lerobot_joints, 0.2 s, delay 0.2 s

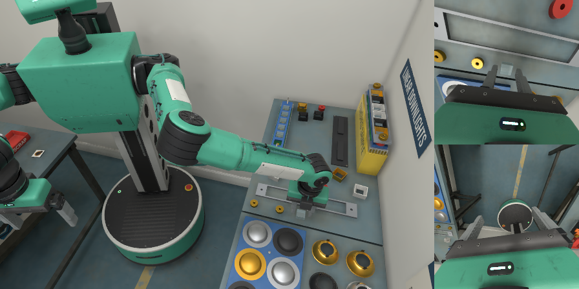R joints 110 11 -90 82 -72 96 -107, 577 39 1115, 0 0 -100, 0 -100 0, 110. L joints 103 11 117 94 -102 -61 62, 427 669 831, 0 0 -100, 32 95 0, 41. Torso joints 584. Base. Camera 880 430 1633, -69 -2 -72, 3 100 -6
{"right_j1.pos": 109.6, "right_j2.pos": 11.0, "right_j3.pos": -89.6, "right_j4.pos": 82.4, "right_j5.pos": -71.5, "right_j6.pos": 96.5, "right_j7.pos": -107.4, "right_grip.pos": 100, "left_j1.pos": 102.8, "left_j2.pos": 11.2, "left_j3.pos": 117.1, "left_j4.pos": 93.8, "left_j5.pos": -101.8, "left_j6.pos": -60.5, "left_j7.pos": 62.4, "left_grip.pos": 37, "t1.pos": 584.3, "forward.pos": 0.0, "left.pos": 0.0, "turn_left.pos": 0.0}

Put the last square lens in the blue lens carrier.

{"right_j1.pos": 109.6, "right_j2.pos": 11.0, "right_j3.pos": -89.6, "right_j4.pos": 82.4, "right_j5.pos": -71.5, "right_j6.pos": 96.5, "right_j7.pos": -107.4, "right_grip.pos": 100, "left_j1.pos": 102.1, "left_j2.pos": 11.9, "left_j3.pos": 118.4, "left_j4.pos": 93.3, "left_j5.pos": -101.4, "left_j6.pos": -59.3, "left_j7.pos": 62.0, "left_grip.pos": 37, "t1.pos": 583.8, "forward.pos": 0.0, "left.pos": 0.0, "turn_left.pos": 0.0}
